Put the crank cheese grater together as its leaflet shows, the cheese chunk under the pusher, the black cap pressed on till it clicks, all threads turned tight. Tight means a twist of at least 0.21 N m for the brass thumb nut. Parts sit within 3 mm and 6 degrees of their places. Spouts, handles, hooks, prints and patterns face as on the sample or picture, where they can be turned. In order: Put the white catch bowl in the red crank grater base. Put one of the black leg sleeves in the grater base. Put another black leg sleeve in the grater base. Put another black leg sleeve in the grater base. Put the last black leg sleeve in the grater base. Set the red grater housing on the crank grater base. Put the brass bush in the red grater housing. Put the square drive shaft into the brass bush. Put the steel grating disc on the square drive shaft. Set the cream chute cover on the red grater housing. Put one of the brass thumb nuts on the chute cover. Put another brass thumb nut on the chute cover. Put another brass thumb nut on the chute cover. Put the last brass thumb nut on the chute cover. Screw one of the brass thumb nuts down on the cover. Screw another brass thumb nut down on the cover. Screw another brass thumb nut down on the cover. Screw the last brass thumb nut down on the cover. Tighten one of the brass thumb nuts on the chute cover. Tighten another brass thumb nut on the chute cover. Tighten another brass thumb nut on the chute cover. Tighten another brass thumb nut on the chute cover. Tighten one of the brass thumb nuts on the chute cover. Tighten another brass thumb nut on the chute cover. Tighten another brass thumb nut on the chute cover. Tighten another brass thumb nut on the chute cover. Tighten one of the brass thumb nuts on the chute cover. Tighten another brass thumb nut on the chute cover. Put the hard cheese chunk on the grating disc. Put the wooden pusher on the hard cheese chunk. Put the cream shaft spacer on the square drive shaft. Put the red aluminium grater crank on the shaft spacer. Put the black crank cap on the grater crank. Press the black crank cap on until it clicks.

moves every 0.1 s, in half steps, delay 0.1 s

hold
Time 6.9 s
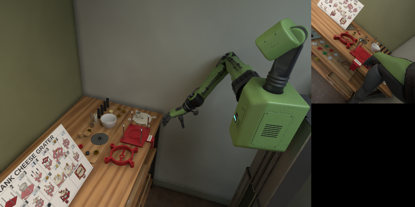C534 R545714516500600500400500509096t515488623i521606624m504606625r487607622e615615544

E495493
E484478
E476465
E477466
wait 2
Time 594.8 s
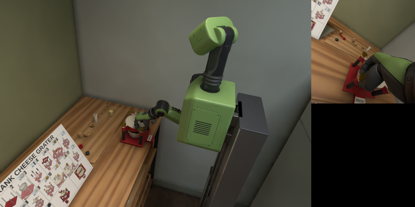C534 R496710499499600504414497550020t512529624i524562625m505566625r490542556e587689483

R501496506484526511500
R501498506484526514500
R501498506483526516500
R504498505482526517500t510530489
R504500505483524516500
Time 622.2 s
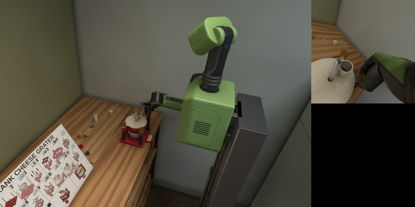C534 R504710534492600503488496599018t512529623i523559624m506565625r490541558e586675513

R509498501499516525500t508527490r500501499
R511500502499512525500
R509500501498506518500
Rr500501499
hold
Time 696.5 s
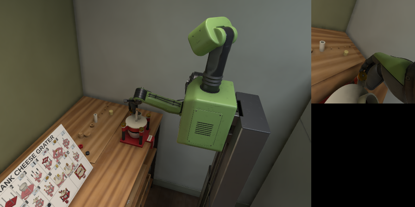C534 R479711541492600501479497598016t503535622i525566625m505566624r490540561e562680512

R504498501496524526500t517525490m500487495r500501497
R503498500497520528500
R500498500499512519500t518524491i496483494r500501498
Ri495481493m500490496r500501498
hold
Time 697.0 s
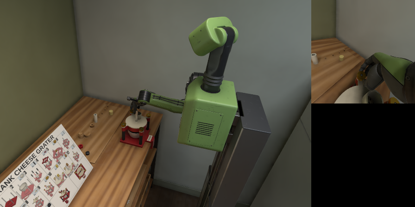C534 R480710541474596501496497600011t503538621i526567626m505563623r490541557e567678513

Rt519522492m500492497r500501499
Rt513517494i497485495m500494498
Rt505506499i499495499m500498499
Rt500499500i500501500m500501500r500499501
Rt500498500i500502500m500502500
Rt501497500i500503500m500503500
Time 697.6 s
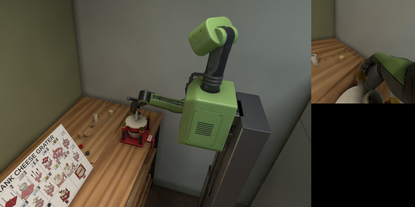C534 R480710541474596502497497600015t501537621i525569626m505565624r490541556e567678513

Rt501496500i500504500m500504500
Rt507483502i499508499m501512501r500499504
Rt509480503i499504499m501513501r500499505
Rt512478504m501507501r500499506
Rt515479504m501499501r500500505
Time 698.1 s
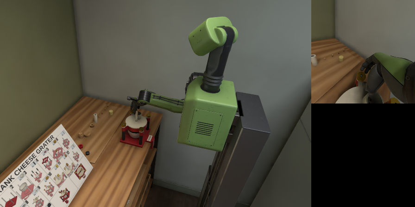C534 R480710542474596502497497600032t502530620i524575625m506578625r490540562e567678514

Rt517478504r500500504
Rt520476504
R490498493t522475504
Rt525473503r500500501
R489498492t526471503i499499500
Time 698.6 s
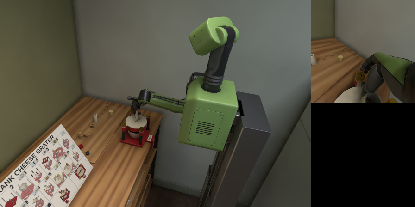C534 R481710542475597502496497600032t504529621i524575625m506575625r490540566e567678514

R489498492502498501500t520482504i499497500m500498500
R489498492502494494500t519482504
R489498492502494494500t521480504
R489498495501498498500t523477504
Rt525474503
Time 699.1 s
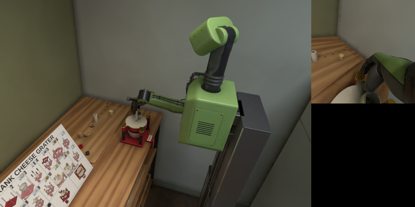C534 R481710541479598502492497600027t505531622i523572625m506573625r490540566e566679513

Rt527473503
R491498496500502503500t528471502
Rt528470501
R485498494500500503500t517487503i500497500m500496500
R481498492502490497500t509496503i500496500m500495500
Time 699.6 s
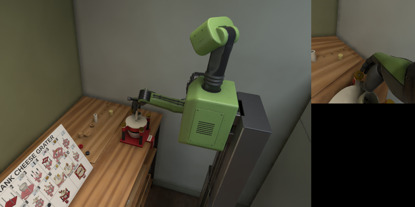C534 R482710542480598502492496600028t508529622i523572625m506572625r490540566e566678514

R481498492504482491500t507498502i500496500m500495500
R485498494503488492500t508499502i500499500m500495500
R490498497501496498500t509500502i500499500m500495500
Rm500499500
R493500500502498501500t511501502m500500499
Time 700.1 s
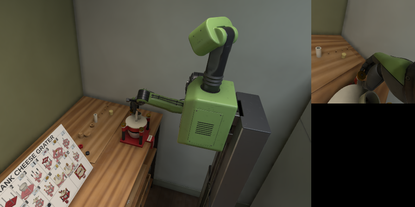C534 R480710541485599502483495598022t505533623i524571626m506567626r490540566e565679513

R490500497504490495500t510503501
R488500496507480487500t510504502
R487500498506474485500t510504501
R487500498507474483500t510505501m500499500
R490498497507474483500t510507500
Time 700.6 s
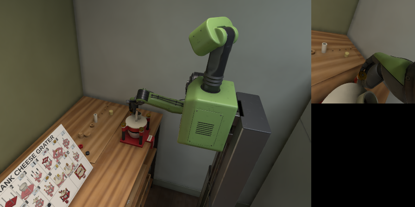C534 R480710541495600505467494594022t506533624i524571626m506569626r490540566e563679513

R490498497508474486500t509506500m500499500
R487498498508472486500t508513496i499493498m500494497r500500499
R488498499509472484500t509525491i499487497m500488496r500500497
R488498499509472484500t509534485i499484496m500484494
R486496500509472484500r500500497
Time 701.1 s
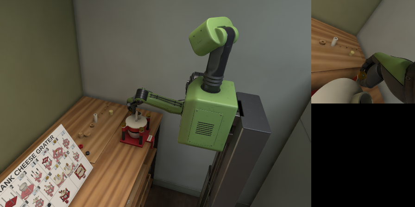C534 R480710541508599512445494583020t510534625i524570625m506568625r490540564e562680512

R484494498509472484500t506534485r500500497
R483494500508476489500t505534485m500487495r500500497
R484494501502494497500r500500497
R487492501495514507500
R489492502491526513500t506535485i498489497r500501497
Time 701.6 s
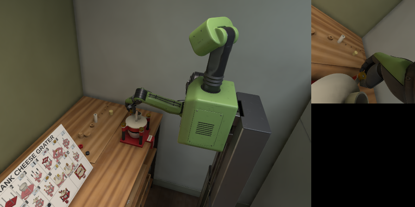C534 R479710541514598515439497579019t508533625i524567625m506566625r490540559e560680512

R489492505492528514500
R490492503492528514500
R492490504493528517500t511534485i498491497r500501499
R492492504493528517500
R495492504494528518500
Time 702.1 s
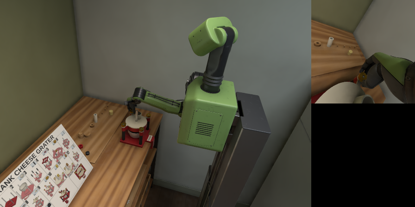C534 R479710541503600505463497593016t502534624i524564624m507566625r490542557e559680512

R495492504494528518500t515533486i499493498m499487494r500501499
R495492504495528521500
R498492503496526522500
R498492503497524525500t518532486i498493498
R498492503497522528500
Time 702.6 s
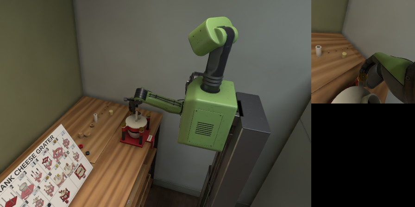C534 R479710541487599501485497599014t500536623i524564624m507567625r490543556e561680512

R499492502499518526500t520531487m499486494
R496494502500510517500
Rt523530488i498491497m499485494
R493494503
hold
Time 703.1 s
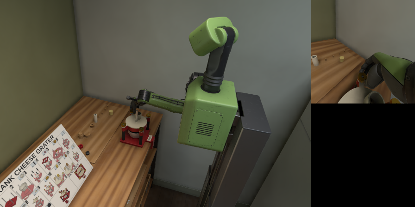C534 R479710541473596502497497600013t499538621i524565625m507567625r490543556e566679513

Rt516523492i498492498m499488496
R493494503500500503500t507508499i499497500m500496499
Rt500499500i500501500m500501500
Rt501498500i500502500m500502500
Rt502497500i500504500m500503500
Rt503497500i500505500m500504500
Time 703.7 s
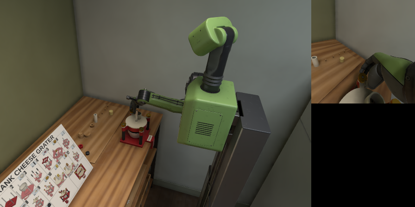C534 R479709542472596502497497600017t496536621i524566625m507569625r490543556e566678514

Rt508483502i500511500m500510500r500498504
Rt512481502i500508500m500507500r500497506
Rt518483502i500503500m500502500r500498508
Rt512495501m500498500
R500500500t506502501r500500504
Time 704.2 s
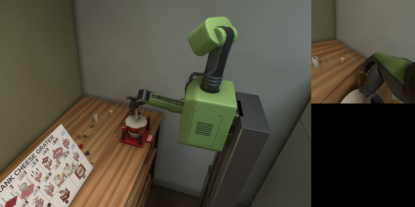C534 R478709542472596502497497600046t512515624i524576625m507577625r490540563e566678514

hold
hold
hold
R494500498501492488500t500502500i499499500m500499500
R490498497502484477500t501510499i499495500m500495499r500500499
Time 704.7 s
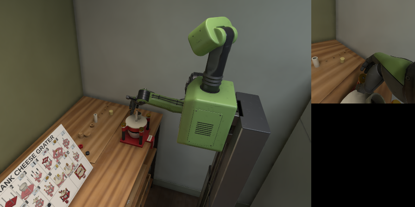C534 R478709542475597502494497600041t515519624i524575625m507575625r490540566e565679513

R490498497503478472500t500503500i500499500m500498500r500501500
R494500498504476474500t500511498i500494499m500494499r500501498
R497500498505474476500t499497500i500501500m500501500r500500501
R497498498505474479500
R497500498506472482500t500494501m500503501
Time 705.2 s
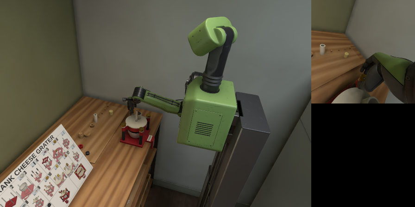C534 R477709541498600502472497596033t515524624i523572625m507572625r490540566e558680512

R497500498507472483500
R497500498508470486500
R497500498508470486500
R498502496508470486500
R498502496509470487500
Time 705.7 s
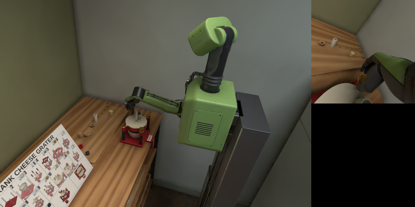C534 R477709541510599511446497584037t515521624i523573625m507573626r490540566e557681511

R498502496509470487500
R498500496510472490500
R500500497506482495500
hold
hold
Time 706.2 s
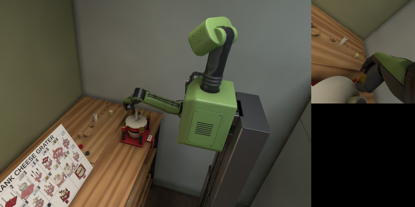C534 R477709541515597520431496572037t515521624i523573625m507573626r490540566e559681511

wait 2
R506502499500500497500t500505500i500497500m500495500
R510502500501500496500t500506500i500496500
R509502501i500496500m500494500
Rt500504500i500496500m500494500
Rt500504500i500496500m500499500
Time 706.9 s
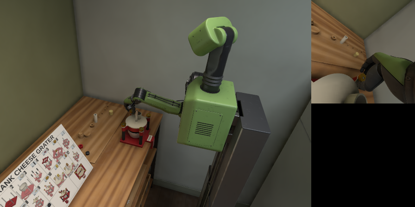C534 R478709541517597520431497572027t515526624i523569625m507568626r490540566e560680511

R502502501499502502500t500499500i500496500
R500500503497512505500i500496500
R502500504491524509500i500496500
R502500504491530513500t501507498i500498499m499495498
R502500504491532513500t501517496i499494498m499491497r500500497
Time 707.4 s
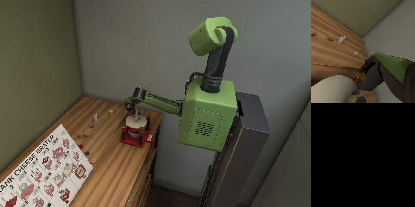C534 R478710541514598514440497580026t515525624i524564626m507568626r490540566e559680512

R503500502492530514500t502521494i499493497m499490496
R503498502492530514500t502522493i498491497m500490496r500500497
R504498505494530515500t502522493i498490497m500489496r500500497
R505498503493530517500t503524491i498489496m500487495r500500497
R506498502494530518500t504527490i498488496m499486495r500500497
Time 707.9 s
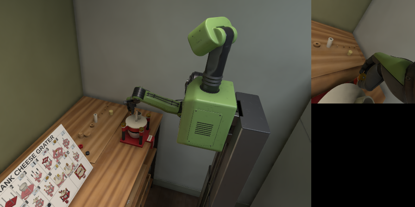C534 R478710541503600504465497593020t514529624i523562624m506566625r490540562e558680512

R506498502494528518500t505528489m499485494r500500497
R508498503495526521500
R509500501495526524500r500501497
R509500501497524525500
R510500503497520525500
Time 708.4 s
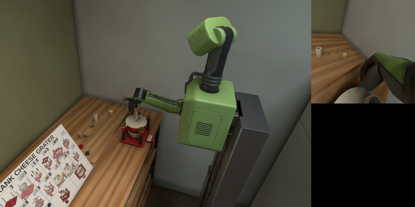C534 R478710541484599501489497599018t512531623i524561624m506567625r490541557e562679513

R509500501500512517500r500501499
R507500500500504507500
hold
hold
Rt504514496i499495498m500492497
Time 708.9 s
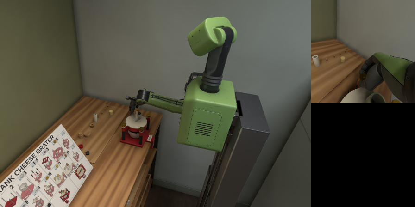C534 R478709541474596502496497600019t512530623i524561624m507567625r490542556e565679513

Rt500499500i500499500m500499500
Rt500499500i500502500m500501500
Rt500498500i500503500m500502500
Rt500497500i500503500m500504500
Rt500492500i500508500m500508500r500499503
Rt501491500i499510500m500506500r500499505
R498498499t502494500m500502500r500499507
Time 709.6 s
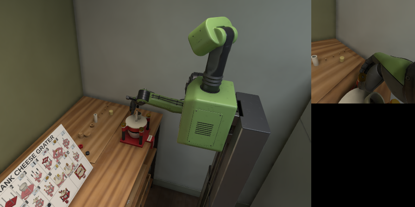C534 R479709541474597502496497600030t512525624i524567625m507572625r490542557e566679513

Rr500499506
Rr500499505
hold
R500500500t501500501
hold
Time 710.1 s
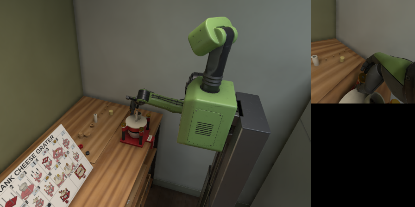C534 R478709541474597502496497600041t515519624i523575625m507574625r490540566e565679513

hold
R499500502501492488500t500502500m500499500
R497500500502484477500t500509499i500497500m499496499r500501499
R494500498503480472500t500503500i500500501m500499500r500501500
R494500498503476475500t500508498i500497500m500496499r500500499
R496500499504474478500t500496500i501499500m500501500r500500501
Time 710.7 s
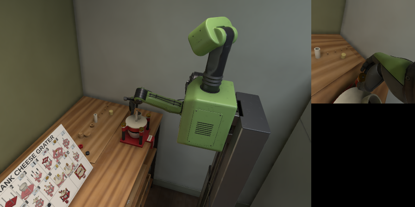C534 R478710541489599501484497599034t515524624i523574625m506572625r490541565e561680513

R497498500505472479500
R498498499506472482500t500495501m500502501r500500501
R497500498507472483500
R497500498506470485500
R498500496508470486500
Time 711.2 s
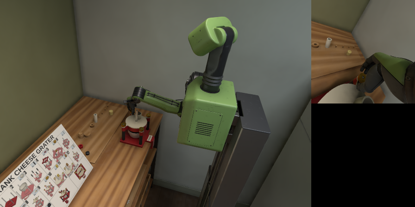C534 R478709541508599507456497590037t515521624i524573625m506573625r490540566e558680512

R498502496508470486500
R498502496509470487500
R500502497509470487500
R500502497510472490500
R501502498506482492500
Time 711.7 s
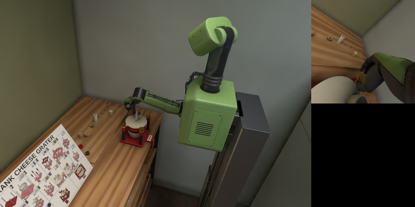C534 R478709541516597518433497574037t515521624i524573625m506573625r490540566e559680511

R502502501502494497500
R500502500t499499500
hold
Rt500504500i500496500m500495500
Rt500505500
R502502501500500503500i500495500m500494500
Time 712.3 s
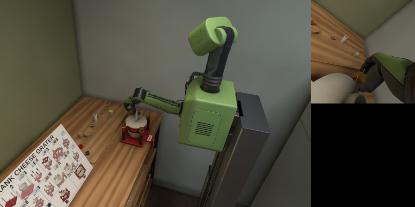C534 R478710541517597520431498572031t514523624i524570625m506569626r490540566e559681511

R500502503t501505500i500496500m500494500
Rt501505500i500496500m500499499
Rt501505500i500496500m500500499
R502502501500502500500t501505500i500495500
R502502504497512505500t501501500i500495500
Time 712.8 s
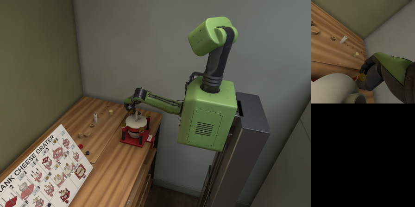C534 R478710541516597520431497572024t514527625i524564625m507568625r490540566e560680511

R501500506493524510500t501506498i499498499m500497499
R503500507491532513500t503518495i498493498m499491497r500500498
R504500505491532513500t504528490i497489496m499486495r500500497
R504500505492532514500t506530489i498487496m499486495
R504500505492532514500t507531488i498487495m500486494r500500497
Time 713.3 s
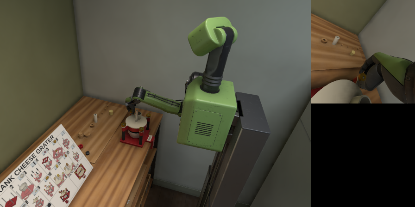C534 R478710541510599510449497586020t512529624i524562625m506567625r490541564e559680512

R504498505493530517500t507530488r500500497
R504498505493530517500t508530488
R504498505494530518500r500500497
R507498505494530518500
R507498505495528521500t512530488m499485494r500501497
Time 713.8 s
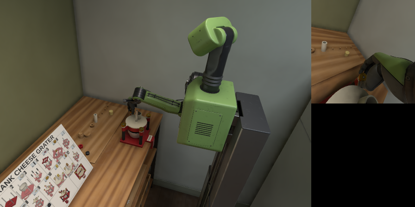C534 R478710541496600502474497597019t509530624i525561625m507567625r490541560e559680512

R508498506495526524500
R509498504497524528500t514529488i496488495r500501498
R508498503497522528500
R507498505497514518500
R504498505500506507500t513529488i496485494r499501499
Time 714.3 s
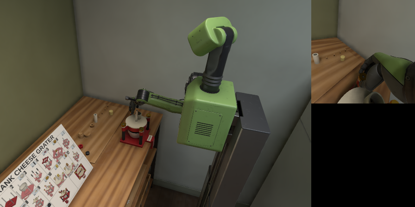C534 R478710541474597502495497600020t510530623i525562625m507567624r490542557e565679513

hold
hold
Rt507515496i497493498m499492498
Rt499500500i500501500m500499500r501499500
Rt500499500i500502500m500501500
Rt500498500i500502500m501503500
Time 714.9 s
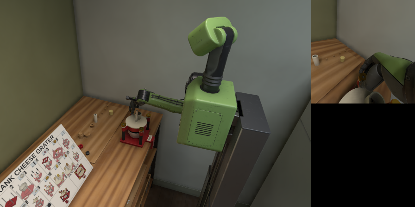C534 R478710541474597502496497600022t510529624i525564625m506568625r490543556e566679513

Rt500498500i500503500m500504500
Rt501492500i500509500m500508500r500500503
R500500500t504490500i499509500r500499505
Rt505491500m500502501r500500507
Rt505493500r500499506
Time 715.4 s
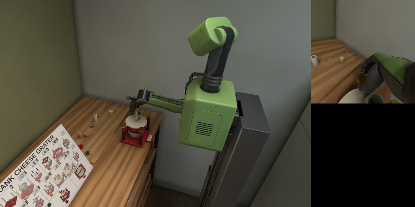C534 R479709542474597502496497600040t513519624i525573625m507576625r490541560e566678514

Rt502498500i499501500r500499505
Rt500502500
hold
hold
hold
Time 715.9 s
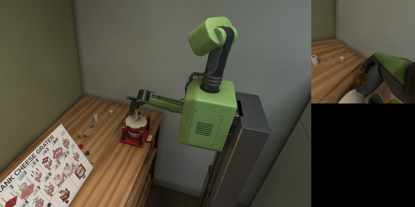C534 R479709542474596502496497600042t515518624i524575625m507574626r490540566e566678514

hold
R498500499
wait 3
R498500499501492488500t500502500i500499500m500498499
R496500499502484477500t500509499i499495499m500495498r500500499
R493500500503478472500t500502500i500498500m500498500r499500500
R494500498503476475500t500509498i500495499m500495499r500500498
